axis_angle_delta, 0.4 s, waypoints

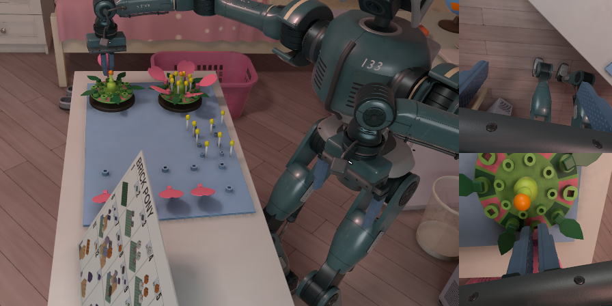R 403 -662 88, 0 0 -100, 95 -31 0, 8. L 409 252 257, 0 0 -100, 0 -100 0, 110. Base. Camera 1037 584 858, -55 -57 -61, -77 63 10

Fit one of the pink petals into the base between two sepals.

right position: 0.0 0.0 -1.0; rotation: -0.79 -0.14 0.60 0.7; gripper: 0.5
base: 0.0 0.0 0.0
